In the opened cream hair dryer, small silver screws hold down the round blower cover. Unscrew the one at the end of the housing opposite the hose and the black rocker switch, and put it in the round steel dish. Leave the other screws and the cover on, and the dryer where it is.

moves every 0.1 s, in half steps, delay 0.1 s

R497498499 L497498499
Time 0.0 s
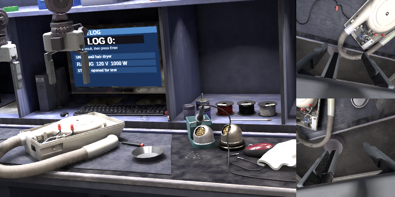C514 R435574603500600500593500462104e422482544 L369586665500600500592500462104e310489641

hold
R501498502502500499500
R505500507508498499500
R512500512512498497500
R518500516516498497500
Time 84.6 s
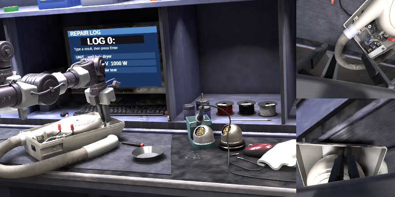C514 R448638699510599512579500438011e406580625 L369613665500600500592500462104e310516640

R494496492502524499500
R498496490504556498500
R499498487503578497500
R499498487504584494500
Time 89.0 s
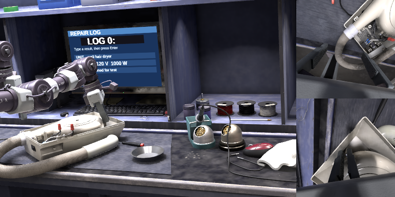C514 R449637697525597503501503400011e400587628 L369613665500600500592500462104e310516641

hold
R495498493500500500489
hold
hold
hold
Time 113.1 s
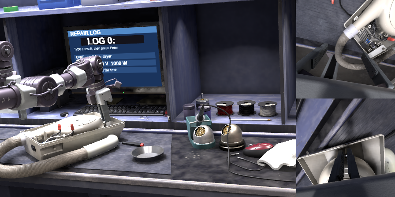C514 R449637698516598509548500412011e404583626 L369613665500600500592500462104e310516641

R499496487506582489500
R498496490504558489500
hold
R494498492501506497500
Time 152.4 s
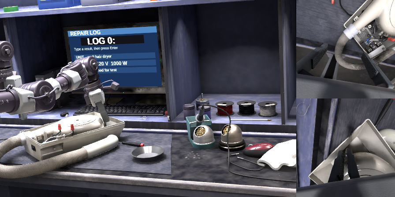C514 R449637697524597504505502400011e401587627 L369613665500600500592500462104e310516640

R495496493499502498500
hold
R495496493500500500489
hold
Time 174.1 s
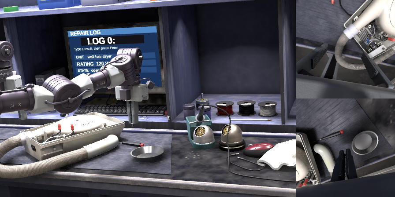C514 R477629649496600491579497438005e427583605 L369613665500600500592500462104e310516641

R530536417493500503500e530500454
R518540440e523498464
R506542465e517496473
R499534483e509498485
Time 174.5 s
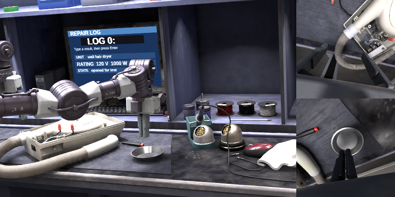C514 R484637634494599486579496438005e432585597 L369613664500600500592500462104e310516641

R495522493e504498494
R494510496
hold
hold
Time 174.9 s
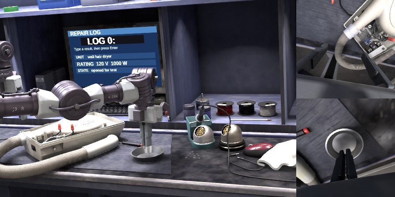C514 R485643632494599486579496438005e434584594 L369613665500600500592500462104e310516641

hold
R492496497
hold
R492498497
R493504499
R493508499
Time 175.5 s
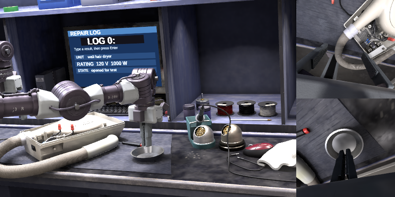C514 R485643632494599486579496438005e434584594 L369613665500600500592500462104e310516641

R494510501
R496508500
R495508498
R493508499
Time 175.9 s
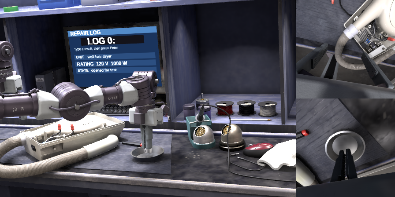C514 R485646633494599486579496438005e433585595 L369613665500600500592500462104e310516641

R493510499
R494510501
R496508500
R496508500
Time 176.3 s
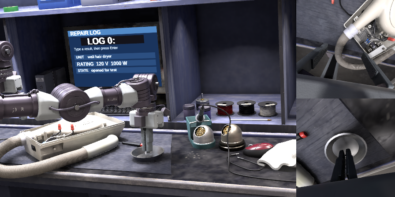C514 R485648633494599486579496438005e433586595 L369613665500600500592500462104e310516641

R493506499
R492506497
R494504496
R494496496
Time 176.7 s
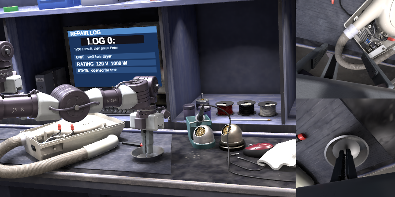C514 R486650634494599486579496438005e433587595 L369613665500600500592500462104e310516641

hold
hold
hold
hold
hold
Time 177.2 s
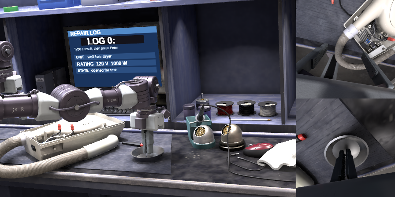C514 R486650634494599486579496438005e433586595 L369613665500600500592500462104e310516641

R491496495500500500516
R491494495
hold
R494494496
R494488496
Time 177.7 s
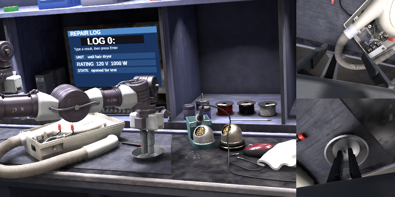C514 R486650634494599486579496438020e433586595 L369613665500600500592500462104e310516641

R492476497
R493454499
R493434499
R494418501
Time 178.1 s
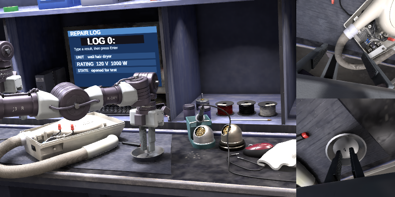C514 R486646634494599486579496438022e433585595 L369613665500600500592500462104e310516641

R494416501
R494430501
R493450499
R492476497
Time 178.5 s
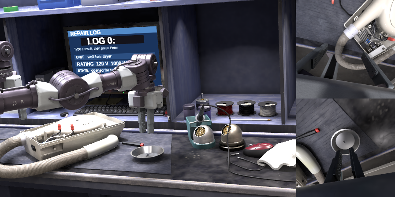C514 R486630635494599487579496438022e434576597 L369613665500600500592500462104e310516641

hold
hold
hold
hold
R492496497
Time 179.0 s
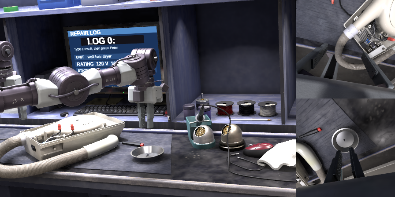C514 R486627635494599486579496438022e433574597 L369613665500600500592500462104e310516641

R491496500
hold
hold
R493498494
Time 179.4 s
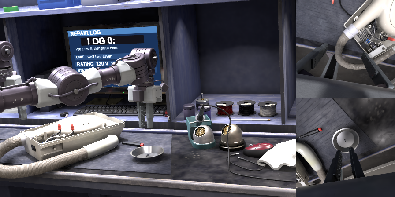C514 R486627636494599486579496438022e433574597 L369613665500600500592500462104e310516641

hold
hold
hold
hold
hold
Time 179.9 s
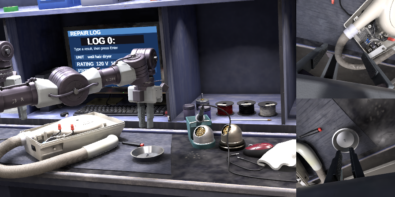C514 R486627635494599486579496438022e433574597 L369613665500600500592500462104e310516641

hold
hold
hold
hold
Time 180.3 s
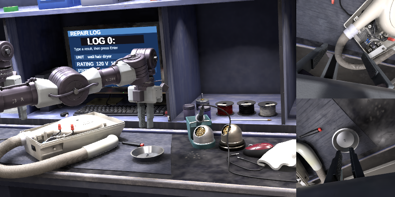C514 R486627635494599486579496438022e433574597 L369613665500600500592500462104e310516641

done
